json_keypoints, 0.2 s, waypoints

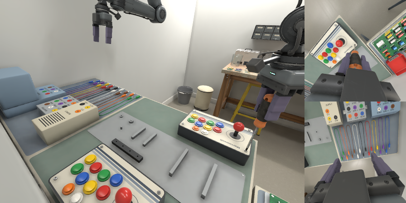R 275 -290 325, 17 0 -99, 0 -100 0, 94. L 302 463 206, -2 4 -100, 80 60 1, 32. Base. Camera 753 401 400, -71 -52 -48, -60 80 4
{"right": {"points": [254.8, -290.0, 443.0, 274.8, -232.9, 324.8, 275.1, -346.9, 324.7]}, "left": {"points": [304.3, 458.1, 325.9, 322.7, 478.6, 206.2, 280.7, 447.4, 205.9]}, "base": [0.0, 0.0, 0.000]}

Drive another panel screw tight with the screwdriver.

{"right": {"points": [254.7, -290.1, 443.2, 274.7, -233.0, 324.9, 275.0, -347.0, 324.9]}, "left": {"points": [304.2, 458.4, 329.9, 316.3, 479.0, 210.3, 287.0, 447.0, 209.7]}, "base": [0.0, 0.1, 0.000]}
